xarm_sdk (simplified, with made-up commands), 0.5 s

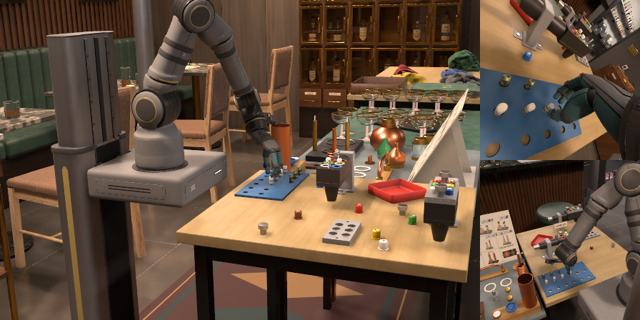R 322 147 39, 0 0 -100, 76 -65 0, 21, tips 12 22 105, 20 56 105, 5 56 105. Base. Camera 857 -1341 488, -38 89 -25, 92 38 -3
arm.set_servo_cartesian([322.5, 147.2, 38.5, 179.9, 0.1, 49.7])
arm.set_gripper_position(224)
arm.move_thumb(12.1, 22.4, 104.7)
arm.move_index(19.8, 56.1, 105.0)
arm.move_middle(5.0, 56.3, 105.0)
base.move(0.0, 0.0, 0.0)

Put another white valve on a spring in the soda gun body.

arm.set_servo_cartesian([322.5, 147.8, 23.6, 179.9, 0.1, 49.7])
arm.set_gripper_position(218)
arm.move_thumb(12.3, 22.5, 103.9)
arm.move_index(19.7, 56.1, 104.8)
arm.move_middle(5.0, 56.4, 105.0)
